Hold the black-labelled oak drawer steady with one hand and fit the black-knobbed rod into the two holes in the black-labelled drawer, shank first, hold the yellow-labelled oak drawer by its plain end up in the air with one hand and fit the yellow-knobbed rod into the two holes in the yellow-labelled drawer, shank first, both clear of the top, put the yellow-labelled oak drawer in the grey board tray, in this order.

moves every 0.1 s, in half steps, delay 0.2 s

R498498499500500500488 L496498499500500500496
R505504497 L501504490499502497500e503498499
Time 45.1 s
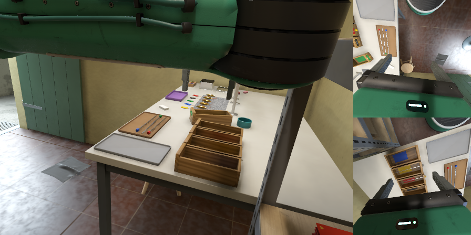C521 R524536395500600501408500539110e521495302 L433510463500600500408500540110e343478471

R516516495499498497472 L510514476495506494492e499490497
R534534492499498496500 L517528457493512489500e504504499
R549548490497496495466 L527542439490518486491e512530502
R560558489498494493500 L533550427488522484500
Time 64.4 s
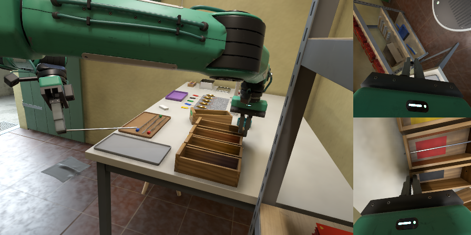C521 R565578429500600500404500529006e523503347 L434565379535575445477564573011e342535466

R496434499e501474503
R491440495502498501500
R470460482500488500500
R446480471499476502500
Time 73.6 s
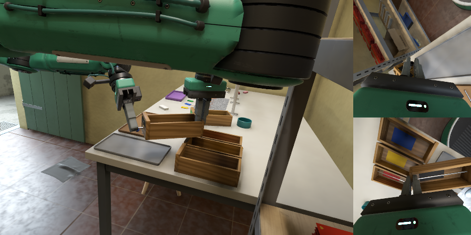C521 R524561405500600500405500469006e523498312 L478565392537573442478567571011e369532452

hold
L506496502
L514496502
L516498503
L510498503
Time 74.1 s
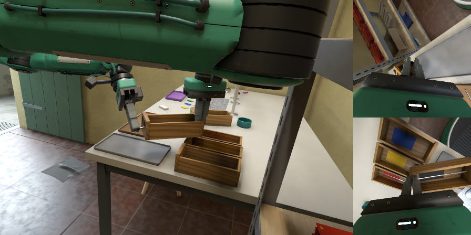C521 R523561405500600500405500469006e523498312 L479565392537573442478567571011e370532451

hold
L500496500
hold
hold
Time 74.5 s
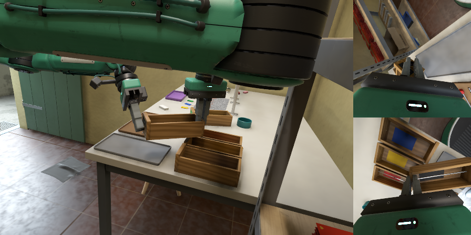C521 R524561405500600500405500469006e523498312 L481565393536573442478567571011e372532450

L500496500500500500519
hold
hold
hold
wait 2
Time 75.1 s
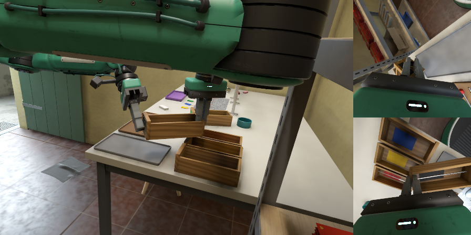C521 R524561405500600500405500469006e523498312 L481565393536573442478567571011e372531449

hold
hold
L498498499501498498510
hold
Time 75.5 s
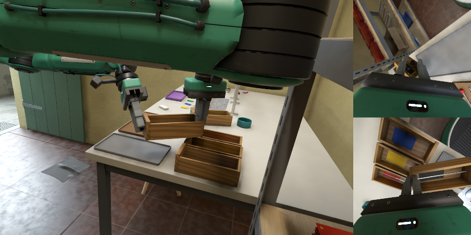C521 R524561405500600500405500469006e523498312 L482565393536573442478567571030e372531449

L498498499500500500500
hold
L490494499500500500522
L476486503
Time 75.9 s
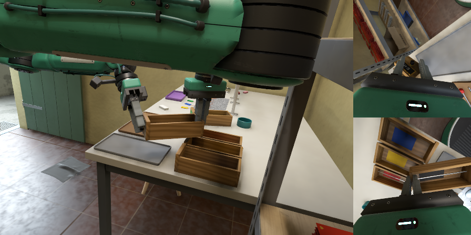C521 R524561405500600500405500469006e523498312 L482565393536573442478567571040e372531450

L467482506500500500506
L467482506
L476486503
L487492502
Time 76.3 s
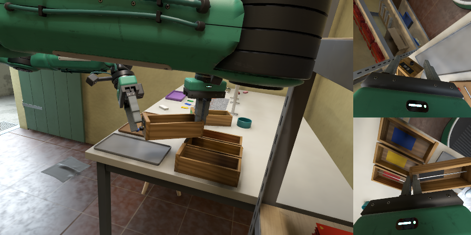C521 R523561405500600500405500469006e523498312 L478563394536573442478567571066e369531452

hold
hold
hold
R515496505
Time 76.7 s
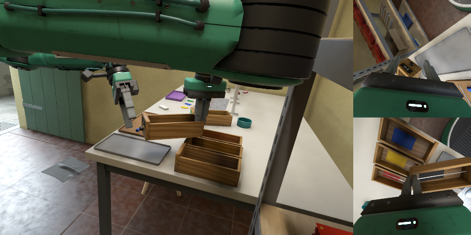C521 R524561405500600500405500469006e523498312 L475561395536573442478567571066e367530454

R538496514500502500500e504492520 Le505500497
R557498526499516502500
R568496538500530500500
R572496543500536500500
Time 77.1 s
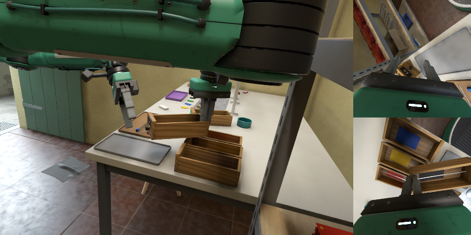C521 R529561407500600500404500471006e523497313 L475561395536573442478567571066e367530454

R576496545501536498500
R578496545501538498500
R578496545500538500500
R574496544500538500500e497498577
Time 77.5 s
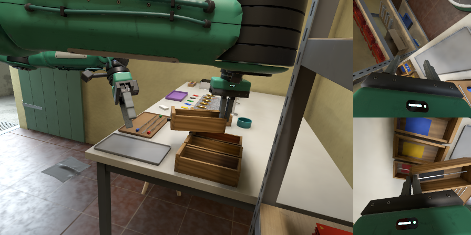C521 R546562417500600500400500497006e524497324 L475561395536573442478567571066e367530454

R569496542501536498500e495496576
R554494534501528498500
R535498521501518498500
R516510509
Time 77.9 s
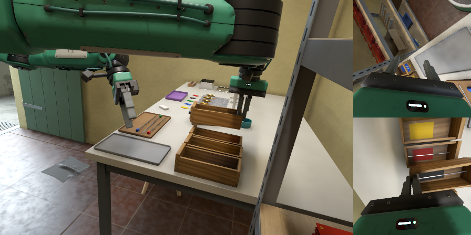C521 R562561427499600500403500524006e524496339 L475561395536573442478567571066e367530454

R504524501502504501500
R498536499
R498542499
R496544499500498500500 L498498499
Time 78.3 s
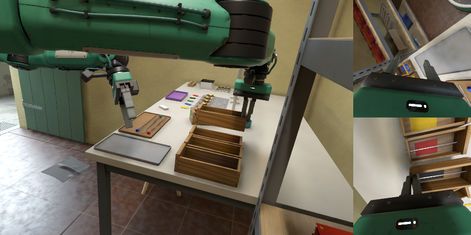C521 R565565429500600500405500530006e523498345 L475561395536573442478567571066e367530454

R496542499
R497534497
R497526497
R496516499
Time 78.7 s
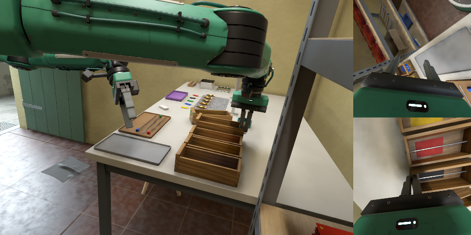C521 R565576429500600500404500529006e523502346 L475561395536573442478567571066e367530454

R496510499
R496504499
hold
hold
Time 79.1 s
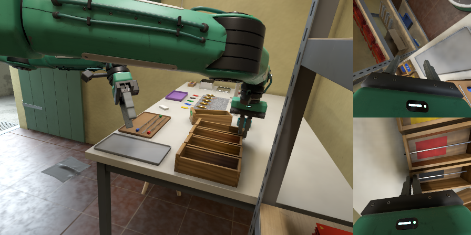C521 R565580429500600500404500529006e523504347 L475561395536573442478567571066e367530454

R498496499501500498520
hold
hold
hold
hold
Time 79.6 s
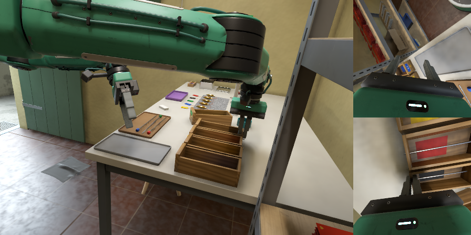C521 R565580429500600500404500529006e523504347 L475561395536573442478567571066e367530454

hold
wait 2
R496494499
R496480499
R497464497e500484500
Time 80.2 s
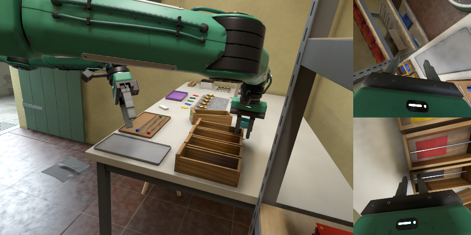C521 R565580429500600500404500529026e523504347 L475561395536573442478567571066e367530454

R493454483
R485454466500500500506
R477472438
R470490422
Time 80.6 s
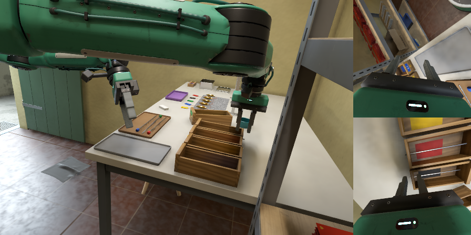C521 R565573426500600500404500529030e524501344 L475561395536573442478567571066e367530454

R474500429498500499500
R481500452
R488500477
R494498492
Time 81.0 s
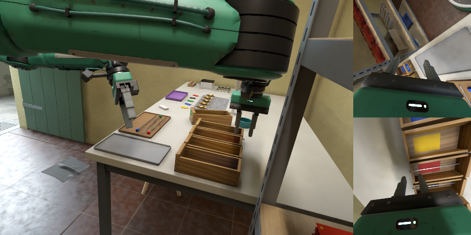C521 R560571412501600500404501529032e525499328 L475561394536573442478567571066e367530454

hold
hold
hold
R499510497
R499522497500500500493
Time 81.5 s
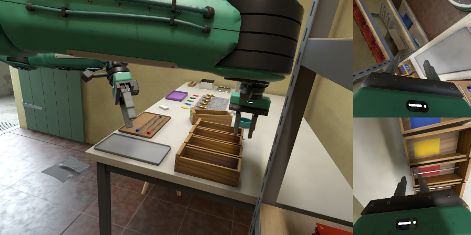C521 R559571411501600500404501529032e525500325 L475561395536573442478567571066e367530454

R497526497
R497524497
R496522499
R498518499e500500508
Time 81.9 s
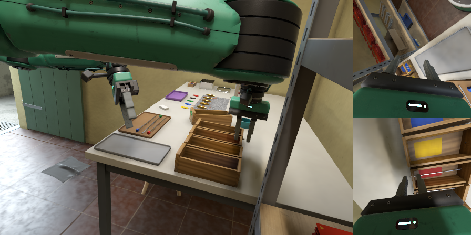C521 R559575410500600500404501529025e524501325 L475561395536573442478567571066e367530454

R498510499
hold
R496498499
R496498499501500498491
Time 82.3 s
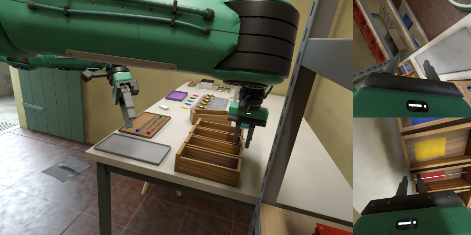C521 R559580410501600500404501529025e525501326 L475561395536573442478567571066e367530454

hold
hold
hold
R498496499500500500484
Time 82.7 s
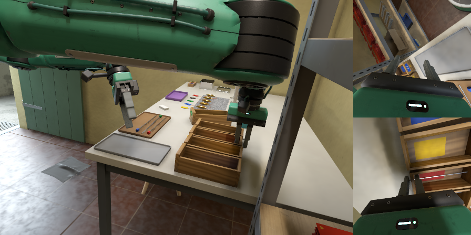C521 R559580410501600500404501529016e525501326 L475561395536573442478567571066e367530454

hold
hold
hold
hold
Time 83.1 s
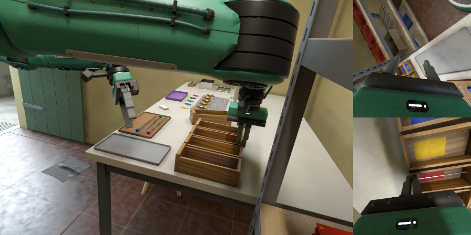C521 R559580410501600500404501529006e525501326 L475561395536573442478567571066e367530454

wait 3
R496494499
R496478499
R496458499
R496444499501500503500
R496436501
R494434500
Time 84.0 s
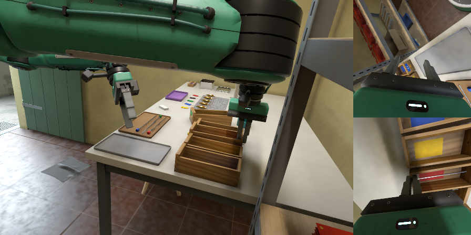C521 R559575410501600500404501529006e525500325 L475561395536573442478567571066e367530454

R490440499
R474458496499488502500
R456480495499476502500
R443492495502468501500
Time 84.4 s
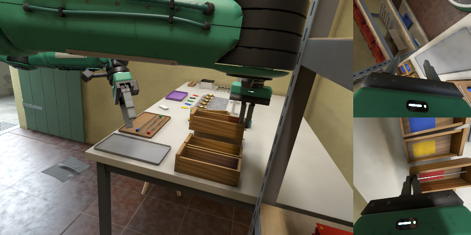C521 R558562410501600500404501528006e524498323 L475561395536573442478567571066e367530454

R439494494502464501500
R436496491499462502500
R436496491499464502500e498494487 Le503502497
R437496493499464502500
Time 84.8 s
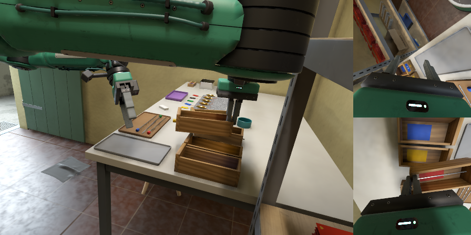C521 R546561409501600500400501503006e524498318 L475561395536573442478567571066e367530454

R437496493501464503500
R438498489499470502500
R443496489500478500500
R451496489500488500500
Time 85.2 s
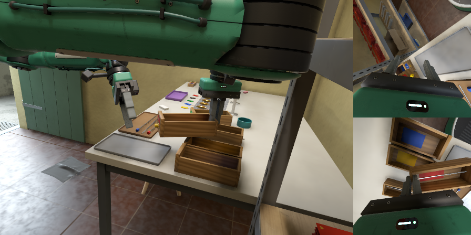C521 R533561407500600500403500477006e523497314 L475561395536573442478567571066e367530454

R459496489
R475496492
hold
hold
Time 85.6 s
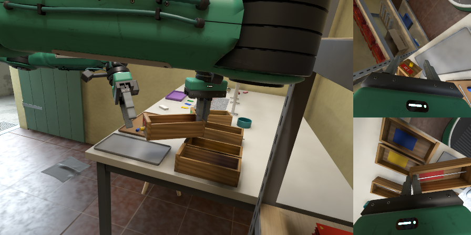C521 R524561405501600500405501469006e523497311 L475561395536573442478567571066e367530454

R498498499499500502500
hold
hold
hold
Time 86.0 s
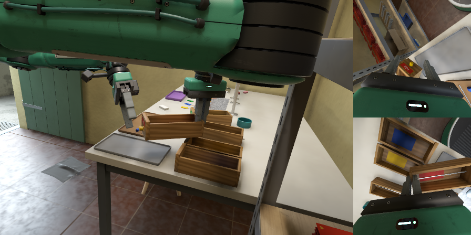C521 R524561404500600500405500470006e523497311 L475561395536573442478567571066e367530454

L506506494502500501467
L516514490504500501460
L518516489504500501500
L517512493504500501500
L514506496
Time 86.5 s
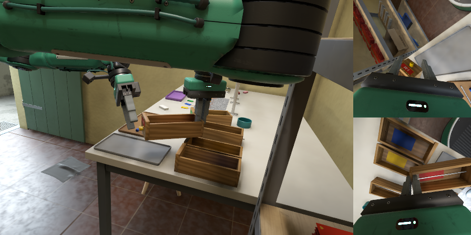C521 R524561404500600500405500470006e523497311 L477563394536574443477566572043e369530453

L511504499
hold
hold
hold
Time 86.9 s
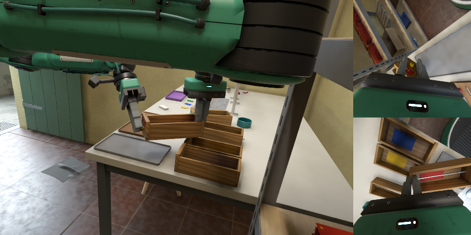C521 R524561404500600500405500470006e523497311 L481565393535575444477565573026e372530450

L498498499500500500494
hold
hold
hold
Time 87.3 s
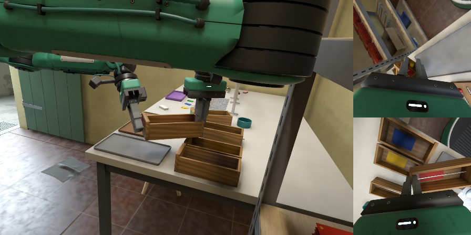C521 R524561404500600500405500470006e523497311 L481566393535575444477565573020e372530450

L496496499500500500480
hold
hold
hold
hold
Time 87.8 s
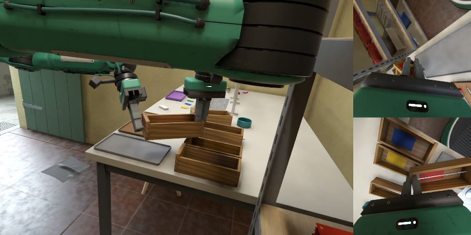C521 R524561404500600500405500469006e523497311 L481565393535575444477565573011e372530450

hold
L483498493
L468498488
L452498485
L444498485
L437498480
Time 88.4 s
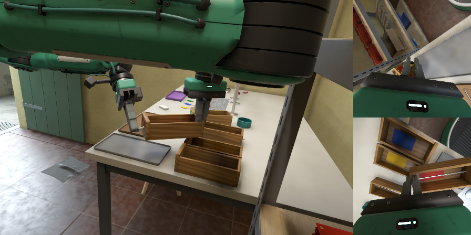C521 R524561404500600500405500469006e523497311 L477565391535575444476564573011e370530451

L431498479
L428498476
L427498477
L427498477
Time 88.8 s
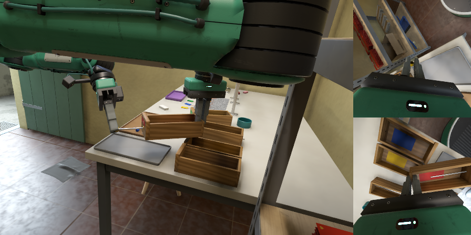C521 R524561404500600500405500469006e523497311 L463565387535575445476564573011e362532457

L429498478
L427498477
L431498479
L441498480
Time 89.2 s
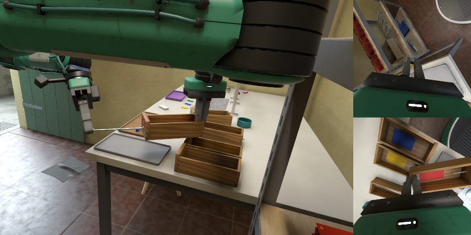C521 R524561404500600500405500469006e523497311 L448565382535576445476564573011e352533462

L455498484
R498496499 L468498490
L477498493
L481498494
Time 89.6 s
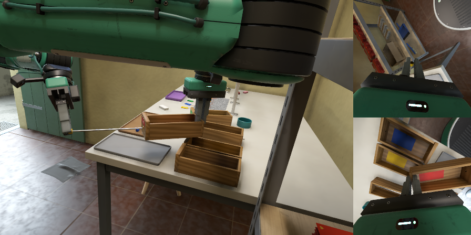C521 R524561404500600500405500469006e523497311 L437565379535576445476564573011e345534465

L483498495
L489500496
hold
hold
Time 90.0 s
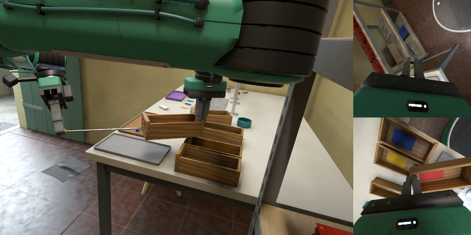C521 R524561405500600500405500470006e523497311 L434565378535576445476564573011e343534466

hold
R515496505
R533496508500502500500
R550498509499516502500
R558498510500528500500
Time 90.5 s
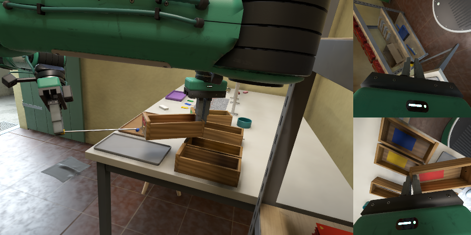C521 R525561405500600500405500469006e523497312 L434566377535576444476564573011e343534466

R560496508500536500500
R561496506500538500500
R563496507500538500500
R563496507501536498500e502494526 Le500502500
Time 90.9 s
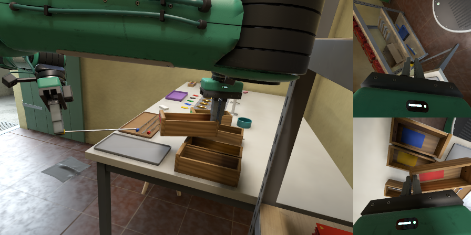C521 R537561407500600500401500487006e524497315 L434566378535576444476564573011e343534466

R561496506501536498500
R556494507501534498500
R542496505500526500500
R529498503500518500500
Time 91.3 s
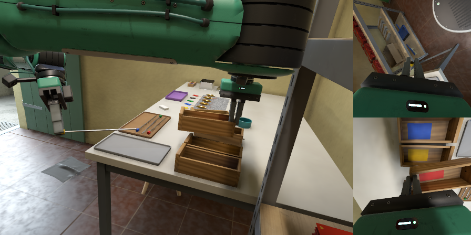C521 R551561409500600500401500515006e524497320 L434566378535576444476564573011e343534466

R513510500
R503524499
R499538497
R499544497503502499500
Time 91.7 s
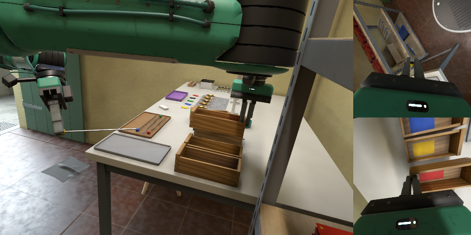C521 R559562410500600499404500529006e524497324 L434566378535576444476564573011e343534466

R499544497
R499542497500500500500
R498534499
R498526499
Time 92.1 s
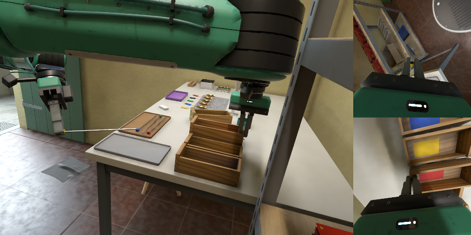C521 R559572410501600500405500530006e524500324 L434566378535576444476564573011e343534466

R498518499
R498512499
hold
hold
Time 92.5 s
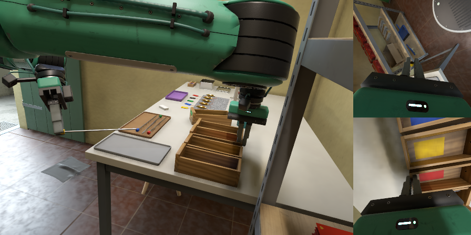C521 R559579410500600500405501530006e525502326 L434566378535576444476564573011e343534466

hold
R496498499501500498520
hold
hold
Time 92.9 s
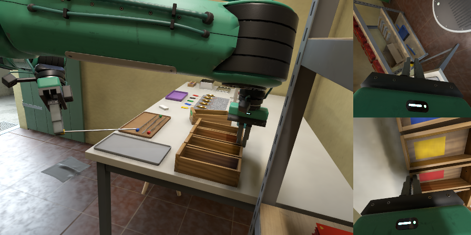C521 R559580410500600500404500530006e525502326 L434566377535576444476564573011e343534466

hold
L497498501
L500498506501500498500
R499488497e501490504 L502498507
R498470499
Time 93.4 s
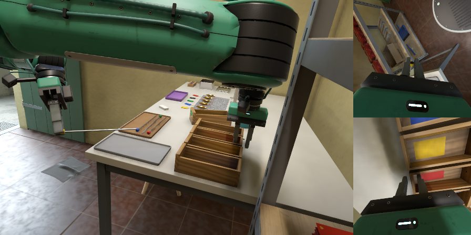C521 R559580410501600500404501530026e524502326 L434566378535576444476564573011e343534466

R494456492499500497500
R491452476
R484462449498502493506
R478482422496502486500
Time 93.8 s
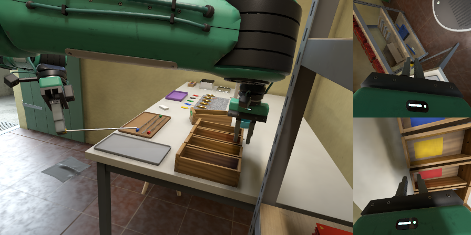C521 R559575410502600500404502529026e524500324 L434566379535575445477564573011e343534466

R475496419496502486500
R480500437497502491500
R488500465497502495500 L497498501
hold
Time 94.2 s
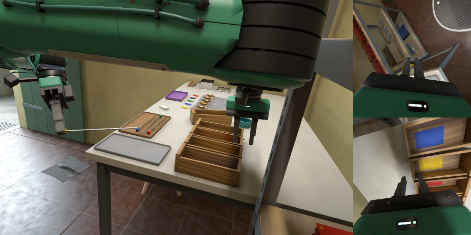C521 R556571396509600498405510531032e522499309 L434565378535575445477564573011e343534466

hold
hold
hold
hold
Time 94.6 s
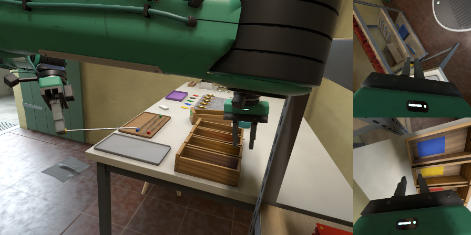C521 R554571392512599497406512531032e522499305 L434565379535575445477564573011e342534466

R499510497
R498522499500500500493
R498526499
R496526499500500500492
R496524499
